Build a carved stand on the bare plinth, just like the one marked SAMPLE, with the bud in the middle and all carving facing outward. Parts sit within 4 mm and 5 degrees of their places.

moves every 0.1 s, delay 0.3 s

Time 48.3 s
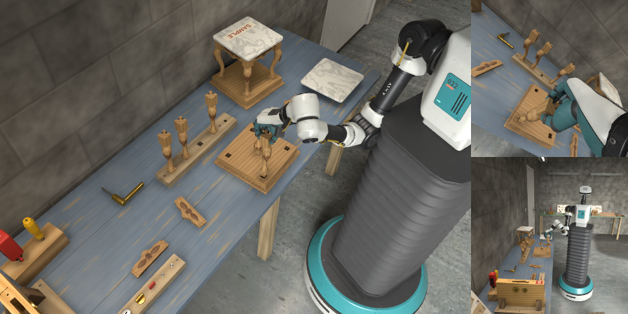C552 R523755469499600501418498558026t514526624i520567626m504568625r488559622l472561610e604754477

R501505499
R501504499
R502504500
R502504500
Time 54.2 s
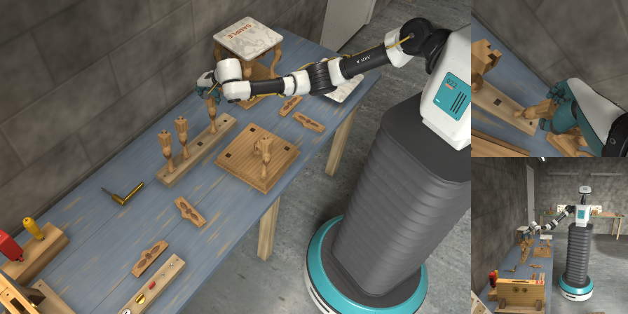C552 R475764524510598514420500560049t515515624i521579626m504579625r488580622l472581609e569731513

Rt500504500i500494500m500495500r500494500l500496500
Rt500504500i500494500m500495500r500494500l500495500
Ri500494500m500495500r500494500l500495500
Rt500504500i500494500m500495500r500494500l500495500
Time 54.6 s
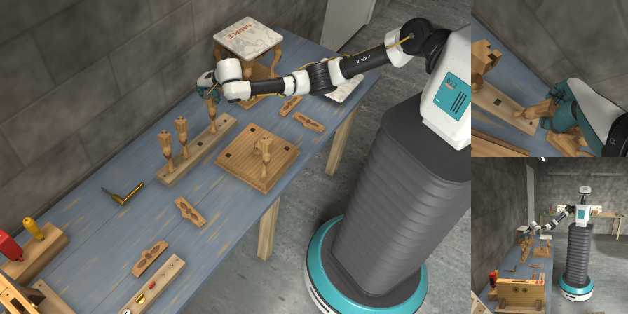C552 R475764524510598514420500560037t515520624i521572626m504573625r488574622l472576609e569731513

Rt500504500i500496500m500495500r500494500l500495500
Rt500499500i500499500m500495500r500494500l501495500
Rt500506499i499495499m500498500r500494500l501492500
Rt501519495i499488497m500496498
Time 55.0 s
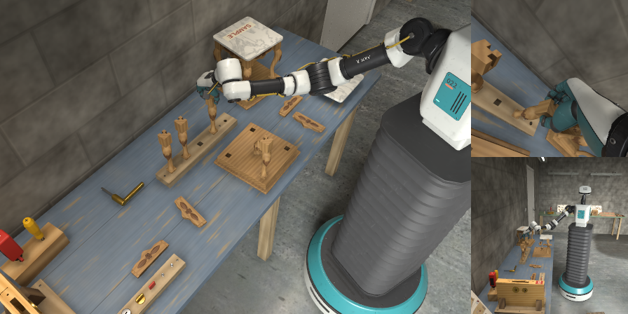C552 R475763524510598514420500560029t515523625i521567626m504567626r488566622l472570609e569731513

Rt503532490i499483495m500494497
Rt503534487i499481493m501492496
Rt503533488i499479493m501490496r500499500l500499500
Rm501489496l500499500
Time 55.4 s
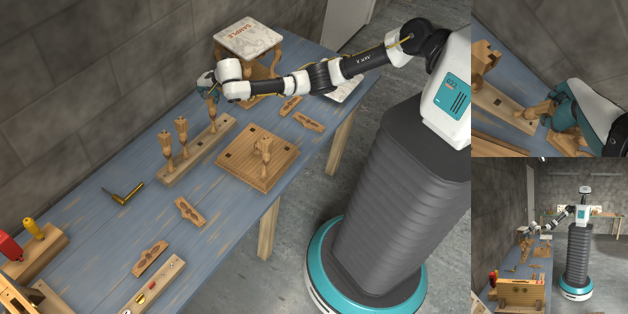C552 R475763524510598514420500560027t515524624i521566626m504566626r488560622l473562609e569731513

hold
Ri500478492
hold
R501490500
R501477500
R502469500500497498500
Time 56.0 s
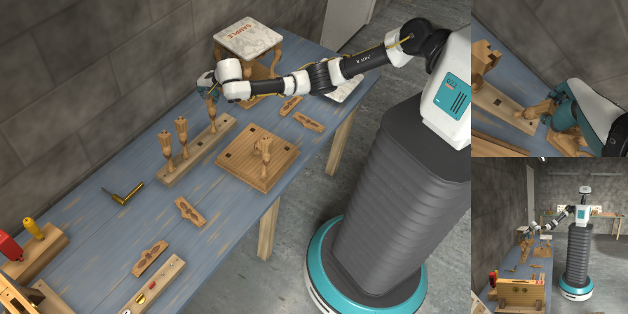C552 R475763524510599514420500560026t515526624i521566626m504567626r488559622l473561609e569731513

R504473500499492495500
R505483501499487493500
R505490502498483492500
R505495502498482492500
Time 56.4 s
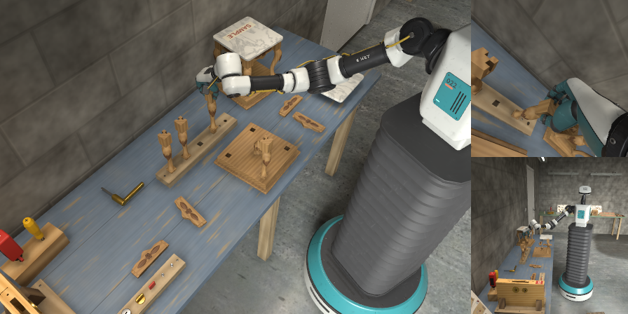C552 R475755524512598514418501558026t515526624i522566626m505567626r488559622l473561609e567728515

R505495502498481492500
R506496500498481492500
R506494500498481493500
R506494499499481494500t505532489
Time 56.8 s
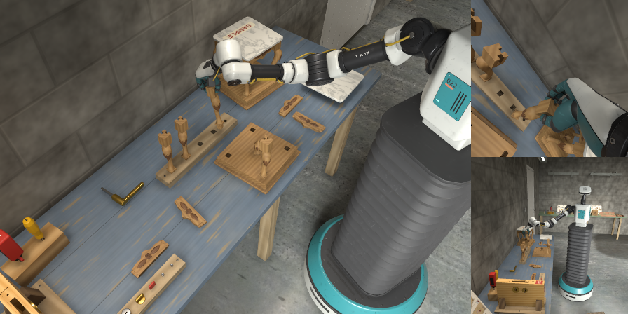C552 R477753525519597516408512537026t515526624i522566626m505567626r488559622l473561609e567725521

R506493499499481495500
R506493499498480495500
R506492498498480495500
R506492498498480496500
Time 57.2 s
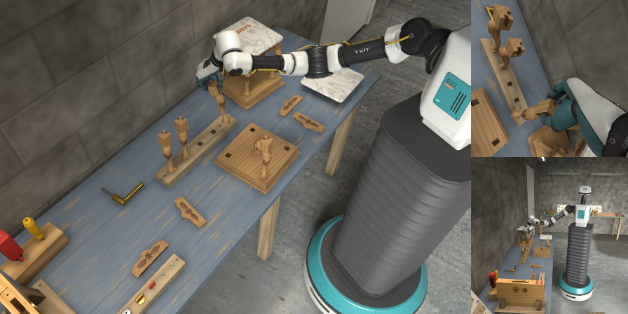C552 R479751525524595520403522510026t515526624i522566626m505567626r488559622l473561609e567722526

R507492497498480496500
R507491497499480497500
R507490497499480497500
R507491497498480498500
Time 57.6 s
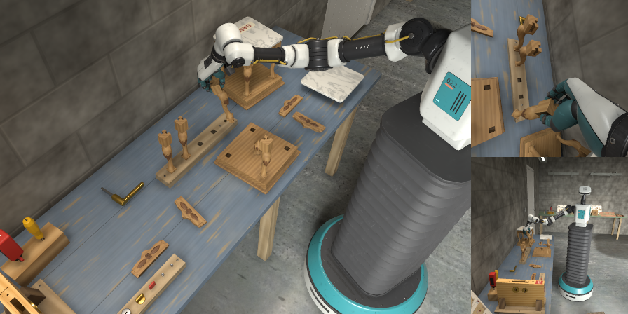C552 R481749524523594525407529478026t516525624i522566626m505567626r488559622l473561609e568718531

R506490496498480498500
R507490495498480498500
R507490495498480499500
R508490495498480499500
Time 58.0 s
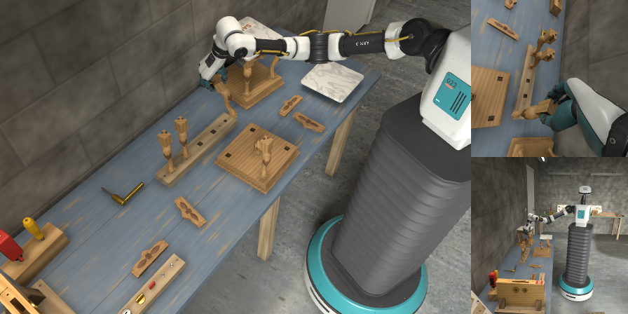C552 R483746524519594529416531455026t516525624i522566626m505567626r488559622l473561609e568714535

R507489495498480500500
R507489494498480500500
R508490494497480501500
R508489493497480501500
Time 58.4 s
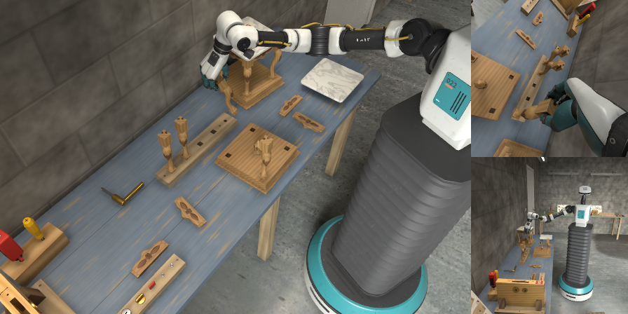C552 R485743522512594532433531433026t516525624i522566626m505567626r488559622l473561609e569710539

R509489493497480501500
R510492494498480500500
R511496497499480499500
R512501500499480498500
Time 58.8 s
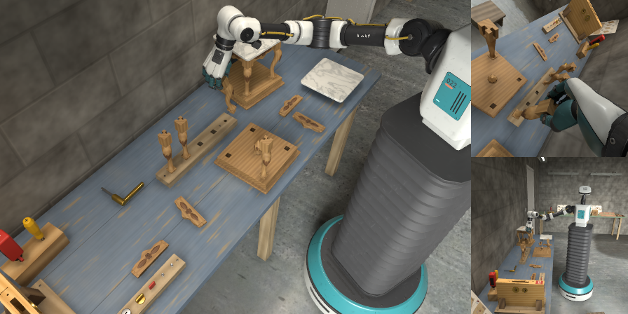C552 R487739519502595530455528415026t516525624i522566626m505567626r488559622l473561609e570706543

R514507504500480497500
R516510506500480497500
R517511506500480497500
R517510506499480497500
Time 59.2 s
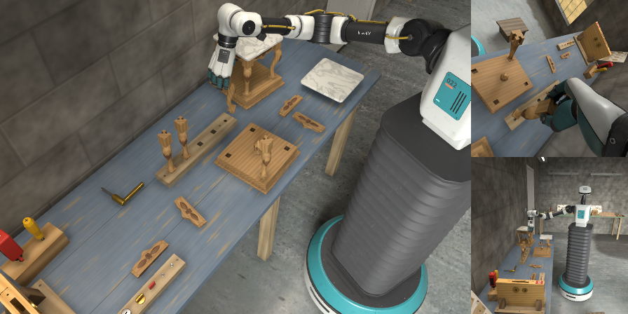C552 R491739519495596528482527405026t516525624i522566626m505567626r488559622l473561609e571704546

R516509505498480497500
R516508505497481497500
R516508504497480497500
R516507504496480497500
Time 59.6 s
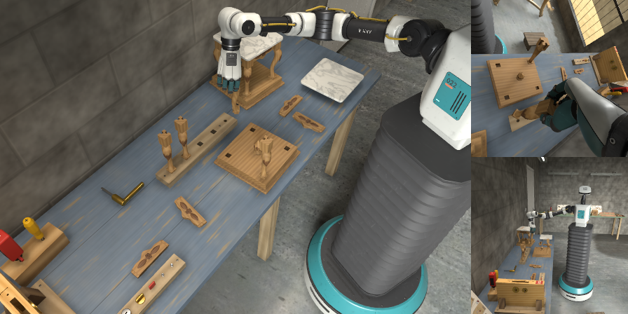C552 R497744521491596525511526404026t516525624i522566626m505567626r488559622l473561609e572702548

R516507504495480497500
R516506504495481498500
R516505503494481499500
R517504502493481499500
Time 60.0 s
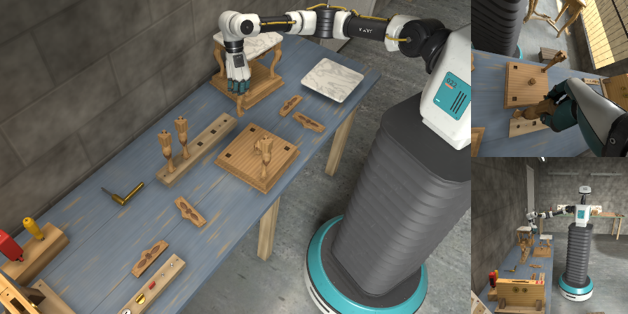C552 R503748523488598517538520410026t516525624i522566626m505567626r488559622l473561609e573701550

R516504502492482498500
R512502501493486499500
R507500500
hold
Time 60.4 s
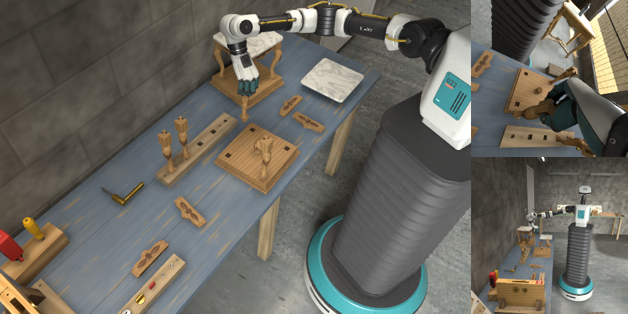C552 R509751524487599505562512422026t516525624i522566626m505567626r488559622l473561609e575700552

hold
hold
R507500500497493500500
R512501500493487500500
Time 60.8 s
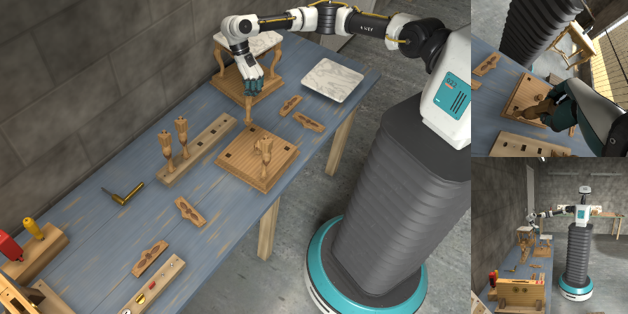C552 R511752525488599498569507428026t516525624i522566626m505567626r488559622l473561609e575699552

R512501501493486499500
R510500501494489499500
hold
R503499499499498500500
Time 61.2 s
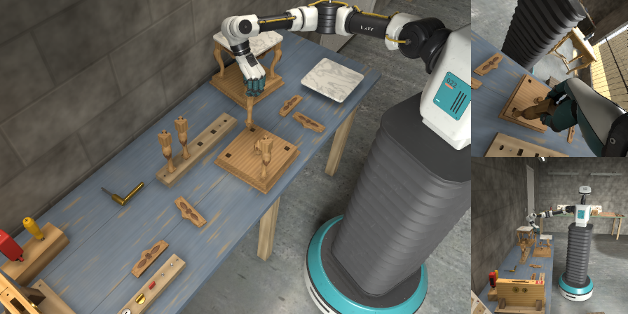C552 R513753524488599491577503436026t516525624i522566626m505567626r488559622l473561609e575699553

hold
R502498499
hold
hold
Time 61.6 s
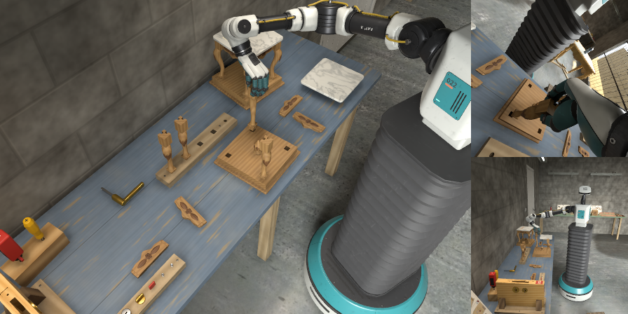C552 R515753524490599486581500442026t516525624i522566626m505567626r488559622l473561609e575699552

hold
hold
hold
R502498500
